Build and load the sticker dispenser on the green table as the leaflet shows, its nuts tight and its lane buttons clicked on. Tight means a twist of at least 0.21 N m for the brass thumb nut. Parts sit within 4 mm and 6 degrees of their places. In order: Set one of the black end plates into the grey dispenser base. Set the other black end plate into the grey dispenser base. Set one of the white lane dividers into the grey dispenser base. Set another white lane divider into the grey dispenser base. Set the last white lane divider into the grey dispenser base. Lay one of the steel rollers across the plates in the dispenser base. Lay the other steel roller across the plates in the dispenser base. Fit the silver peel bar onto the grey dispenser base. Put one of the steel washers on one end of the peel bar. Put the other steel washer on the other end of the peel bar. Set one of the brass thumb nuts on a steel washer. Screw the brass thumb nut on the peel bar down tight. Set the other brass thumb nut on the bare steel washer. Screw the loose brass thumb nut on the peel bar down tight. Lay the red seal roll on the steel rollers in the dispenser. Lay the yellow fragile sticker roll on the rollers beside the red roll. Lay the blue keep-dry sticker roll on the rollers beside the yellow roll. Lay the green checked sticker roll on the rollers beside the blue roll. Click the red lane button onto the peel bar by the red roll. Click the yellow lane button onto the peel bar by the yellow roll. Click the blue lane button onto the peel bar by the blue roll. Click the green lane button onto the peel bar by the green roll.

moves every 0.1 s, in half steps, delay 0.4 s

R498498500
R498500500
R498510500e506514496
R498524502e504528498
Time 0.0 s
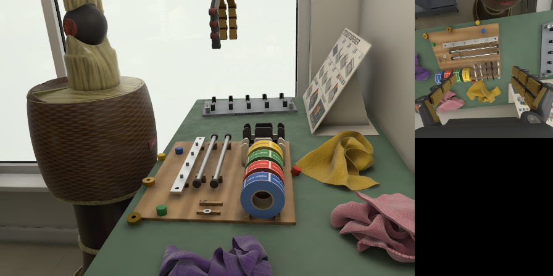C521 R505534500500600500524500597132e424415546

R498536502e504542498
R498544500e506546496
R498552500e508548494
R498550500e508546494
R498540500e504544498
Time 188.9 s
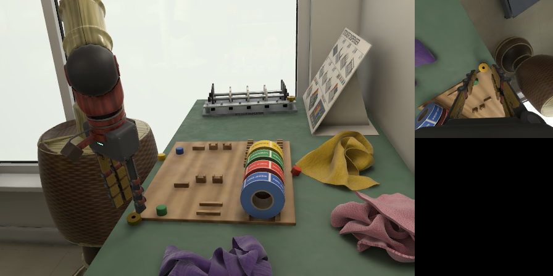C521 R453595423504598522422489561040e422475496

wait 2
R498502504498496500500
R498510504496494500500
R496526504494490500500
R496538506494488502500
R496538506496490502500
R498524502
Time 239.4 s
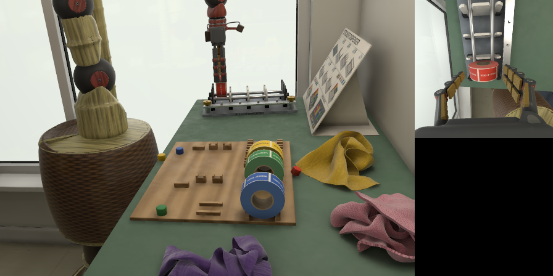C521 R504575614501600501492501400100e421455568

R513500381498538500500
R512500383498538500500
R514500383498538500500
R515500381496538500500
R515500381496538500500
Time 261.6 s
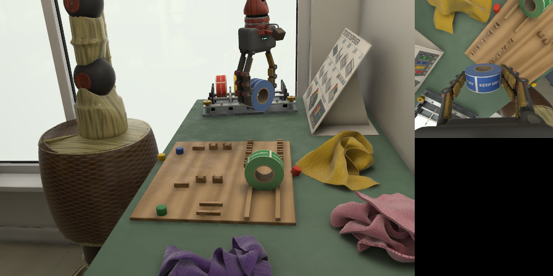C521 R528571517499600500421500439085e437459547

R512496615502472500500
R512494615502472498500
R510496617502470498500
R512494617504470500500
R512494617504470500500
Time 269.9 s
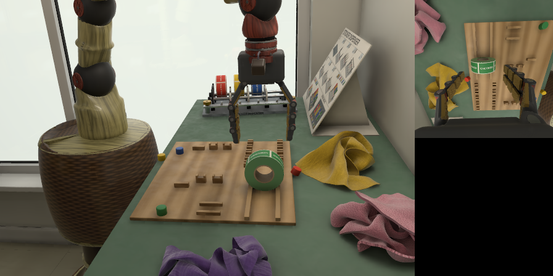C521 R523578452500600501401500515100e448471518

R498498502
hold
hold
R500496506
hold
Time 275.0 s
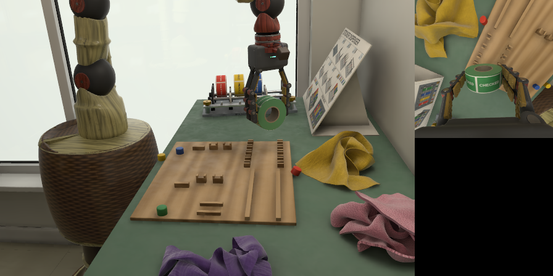C521 R534581509500600499409499459085e446464543

R520486609502466500500
R522484609504468500500
R520486607504468500500
R520486607502468500500
R520486607502466498500
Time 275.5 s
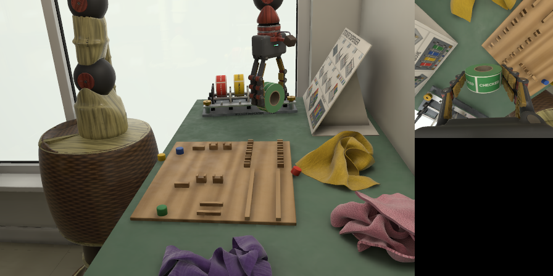C521 R539578537500600499425499434085e445462552

R520486609502466498500
R518486607502468500500
R520486607502468500500
R520486607502468498500
R520486609502466498500
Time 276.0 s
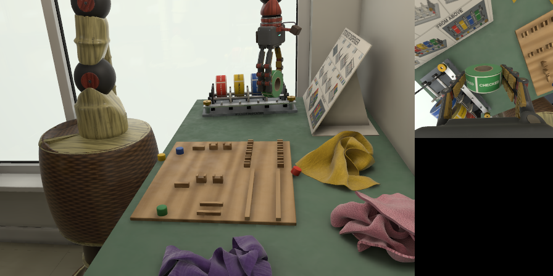C521 R545575566500600499448500415085e448463561

R518484609502466500500
R518486607504468500500
R519494597504470500500
R516504581502476498500
R509516557502484498500
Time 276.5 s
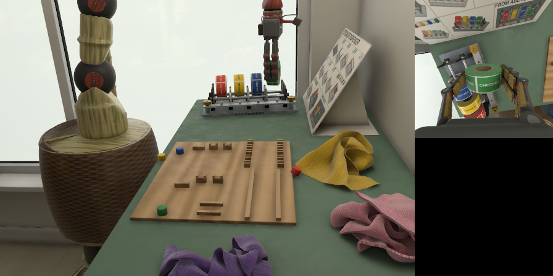C521 R550573592500600499473499404085e453465569

R502522528502492498500
R500520506502496500500
R498508498
hold
hold
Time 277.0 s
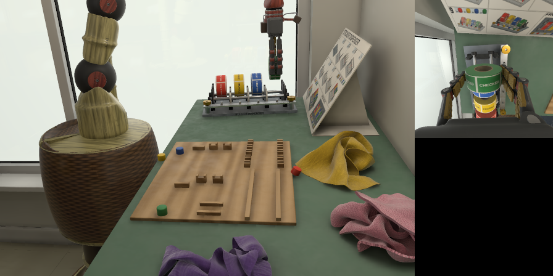C521 R554575613500600500494500400085e459470579

hold
hold
R498496496
R496496494
hold
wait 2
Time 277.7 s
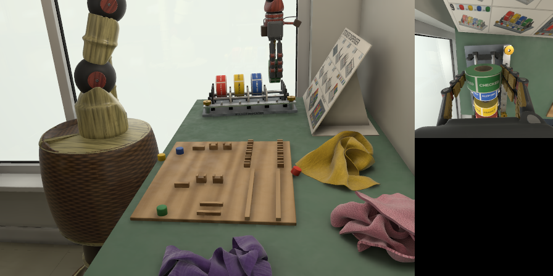C521 R554577614500600501495501400085e460471579

hold
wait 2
R498504498
R498514498
R498532498
R498542500500502500500
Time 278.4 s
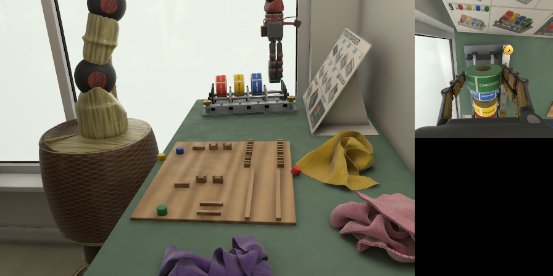C521 R554578613500600501495501400085e460471579

R496540500
R496528498
R496516498
R496512498
R498506500
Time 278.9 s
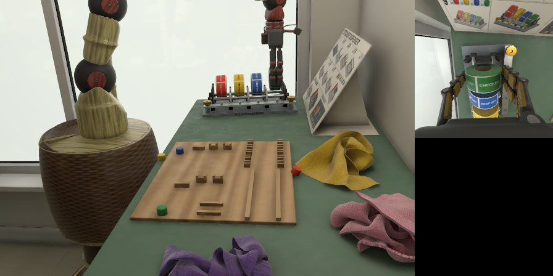C521 R554586613500600501494501400085e463473580

hold
hold
R498500498500500500515
hold
hold
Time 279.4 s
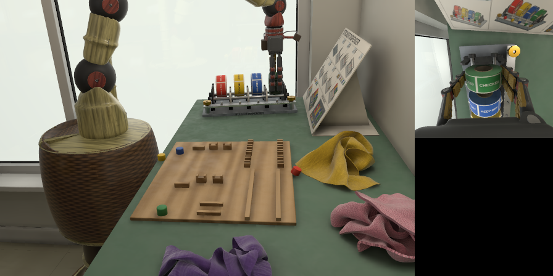C521 R554590613500600501494501400085e464474580

hold
hold
hold
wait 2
R498490500
R498476500
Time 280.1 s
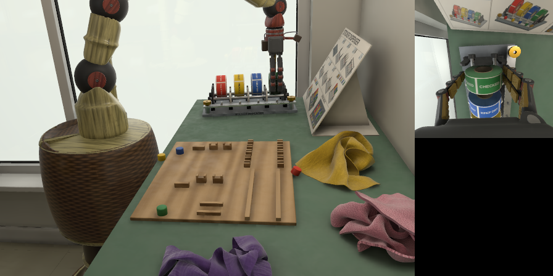C521 R554590613500600501494501400100e464474580

R498454498
R496430498
R496428498
R498442500
R498466500
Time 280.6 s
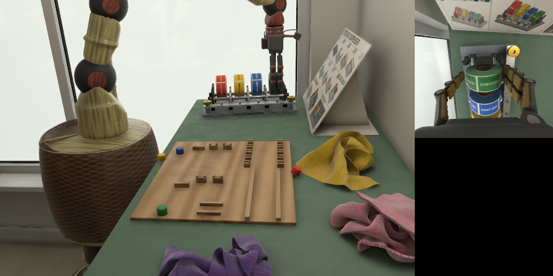C521 R554587613500600501494501400100e464474580

hold
hold
hold
hold
R496476498500500500460
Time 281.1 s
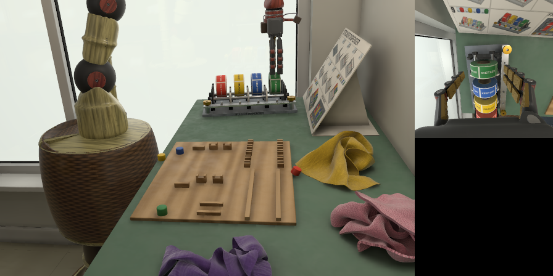C521 R554574613500600501494501400100e460470579

R496456498500500500460
R498444498500500500460
R496452498
R498470498500500500460
R498488500500500500460
R498496498500500500460
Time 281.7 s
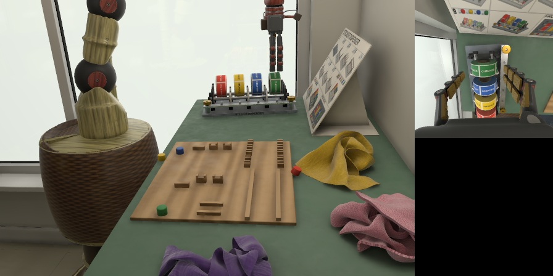C521 R554569613500600501494501400099e458468578

R498496498500500500461
hold
hold
hold
hold
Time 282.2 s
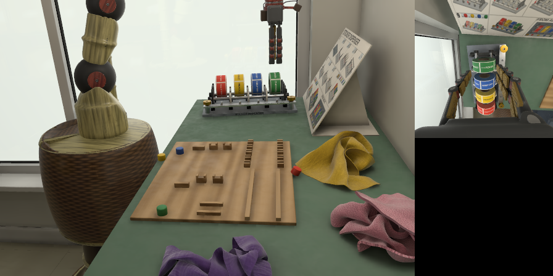C521 R554564613500600500494500400058e457468578

hold
R496484500
R496472500
R498462498
R498466498
